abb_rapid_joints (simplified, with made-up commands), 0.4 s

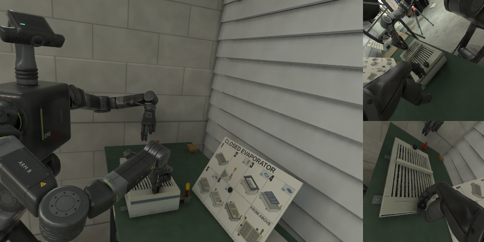R joints 63 26 -66 93 80 -67 -25, 456 1 108, 0 1 -100, 15 99 1, 19, tips 16 29 124, 25 62 126, 7 64 125, -10 40 62, -21 39 56. L joints 18 72 -6 99 110 -94 -70, 348 397 168, 0 0 -100, -6 100 0, 53, tips 15 -13 124, 24 -81 125, 7 -81 125, -10 -40 66, -21 -39 59. Torso joints 364. Base. Camera 506 -767 609, 3 96 -27, 99 0 10
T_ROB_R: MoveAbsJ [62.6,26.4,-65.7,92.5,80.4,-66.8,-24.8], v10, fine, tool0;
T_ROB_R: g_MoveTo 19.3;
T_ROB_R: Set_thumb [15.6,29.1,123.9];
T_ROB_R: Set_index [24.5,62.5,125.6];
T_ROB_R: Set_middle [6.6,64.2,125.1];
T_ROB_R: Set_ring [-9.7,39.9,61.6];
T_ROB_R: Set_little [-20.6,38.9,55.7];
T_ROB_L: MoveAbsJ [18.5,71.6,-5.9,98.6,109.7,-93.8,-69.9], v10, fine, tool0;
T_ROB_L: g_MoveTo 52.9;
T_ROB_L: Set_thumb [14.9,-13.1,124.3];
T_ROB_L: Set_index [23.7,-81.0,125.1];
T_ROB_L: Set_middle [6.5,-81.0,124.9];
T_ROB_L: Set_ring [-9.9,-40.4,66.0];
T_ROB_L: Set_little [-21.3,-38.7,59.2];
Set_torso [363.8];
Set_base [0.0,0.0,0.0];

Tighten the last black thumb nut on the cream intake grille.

T_ROB_R: MoveAbsJ [62.0,27.4,-66.0,95.8,74.9,-65.2,-15.0], v40, fine, tool0;
T_ROB_R: g_MoveTo 4.1;
T_ROB_R: Set_thumb [18.7,62.1,109.9];
T_ROB_R: Set_index [20.4,43.1,118.6];
T_ROB_R: Set_middle [5.0,46.1,117.1];
T_ROB_R: Set_ring [-9.6,40.8,57.1];
T_ROB_R: Set_little [-20.7,39.4,52.5];
T_ROB_L: g_MoveTo 53.2;
T_ROB_L: Set_thumb [14.5,-12.4,124.5];
T_ROB_L: Set_index [24.0,-81.9,125.5];
T_ROB_L: Set_ring [-9.9,-40.5,66.2];
T_ROB_L: Set_little [-21.0,-38.7,59.2];
Set_base [-0.2,0.0,0.0];
